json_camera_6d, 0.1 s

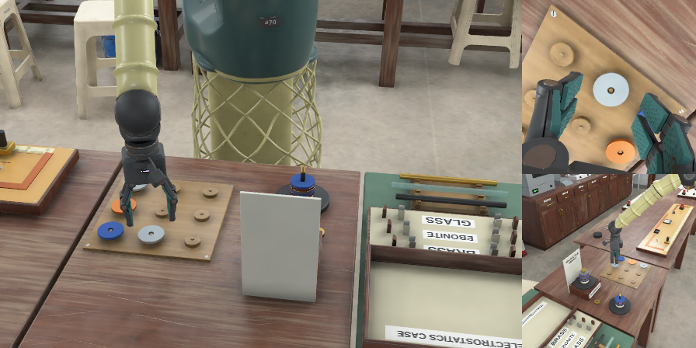R -226 76 1419, 1 83 56, -98 11 -16, 72. Base. Camera 935, 0 -83 -56
{"arm": {"position": [-0.226, 0.076, 1.419], "rotation": [0.194, 0.550, -0.812, -0.981, 0.114, -0.157], "gripper": 0.072}, "base": [0.000, 0.000, 0.000]}

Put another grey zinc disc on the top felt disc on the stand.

{"arm": {"position": [-0.230, 0.090, 1.427], "rotation": [0.194, 0.546, -0.815, -0.981, 0.110, -0.159], "gripper": 0.072}, "base": [0.000, 0.000, 0.000]}
